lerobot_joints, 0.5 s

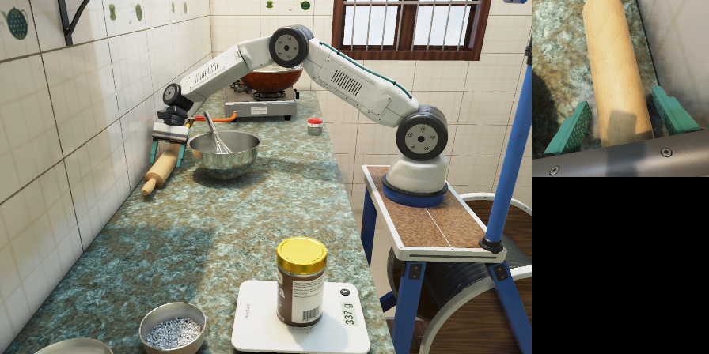R joints 19 55 65 39 70 52, 989 -143 34, 11 59 -80, 99 0 14, 74. Camera 611 1060 516, 4 -91 -40, -100 -5 0
{"j1.pos": 18.6, "j2.pos": 55.0, "j3.pos": 65.2, "j4.pos": 39.1, "j5.pos": 70.5, "j6.pos": 51.8, "grip.pos": 68}

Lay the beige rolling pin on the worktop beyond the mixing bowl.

{"j1.pos": 18.6, "j2.pos": 49.2, "j3.pos": 62.9, "j4.pos": 37.6, "j5.pos": 76.8, "j6.pos": 57.0, "grip.pos": 68}
